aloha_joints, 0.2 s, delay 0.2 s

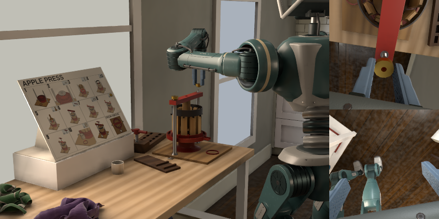R joints 131 68 -124 122 -75 86 -131, 370 -295 275, 1 1 -100, 0 -100 -1, 110. L joints 91 35 -77 78 -92 104 168, 543 208 289, -1 -1 -100, 82 57 -1, 28. Torso joints 423. Base. Camera -1296 1006 601, 92 -32 -21, -33 -94 0
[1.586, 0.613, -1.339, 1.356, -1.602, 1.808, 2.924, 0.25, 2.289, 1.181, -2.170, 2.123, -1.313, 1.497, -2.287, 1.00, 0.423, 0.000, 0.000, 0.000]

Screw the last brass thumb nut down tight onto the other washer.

[1.572, 0.640, -1.339, 1.390, -1.603, 1.799, 2.928, 0.00, 2.289, 1.181, -2.170, 2.123, -1.313, 1.497, -2.288, 1.00, 0.423, 0.000, 0.000, 0.000]
